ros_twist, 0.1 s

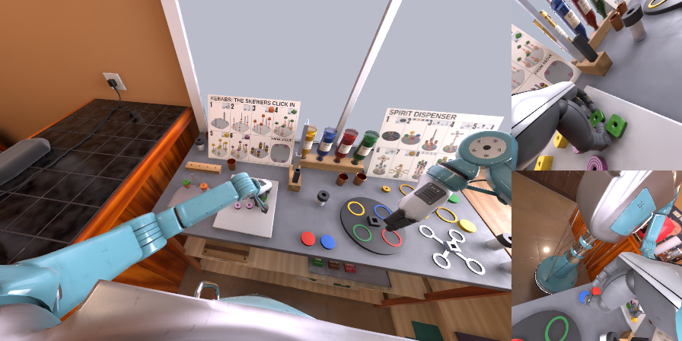R 347 -313 202, 0 0 -100, -59 81 0, 10, tips 15 29 124, 16 65 125, 6 44 74. L 492 37 8, 0 0 -100, -90 43 0, 13, tips 17 -26 106, 18 -64 107, 6 -44 74. Base. Head 9 49. Camera 111 12 621, 65 10 -75, 15 -99 0

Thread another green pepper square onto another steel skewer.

right_twist: {linear: {x: 0.000, y: 0.000, z: 0.000}, angular: {x: 0.00, y: 0.00, z: 0.00}}
right_gripper: {position: 0.010}
right_thumb: {thumb_x: 0.000, thumb_y: 0.000, thumb_z: 0.000}
right_index: {index_x: 0.000, index_y: 0.000, index_z: 0.000}
right_middle: {middle_x: 0.000, middle_y: 0.000, middle_z: 0.000}
left_twist: {linear: {x: 0.000, y: 0.000, z: 0.000}, angular: {x: 0.00, y: 0.00, z: 0.00}}
left_gripper: {position: 0.011}
left_thumb: {thumb_x: 0.000, thumb_y: 0.000, thumb_z: 0.000}
left_index: {index_x: 0.009, index_y: 0.023, index_z: -0.009}
left_middle: {middle_x: 0.000, middle_y: 0.000, middle_z: 0.000}
cmd_vel: {linear: {x: 0.000, y: 0.000}, angular: {z: 0.00}}
head: {pan: 0.00, tilt: 0.00}
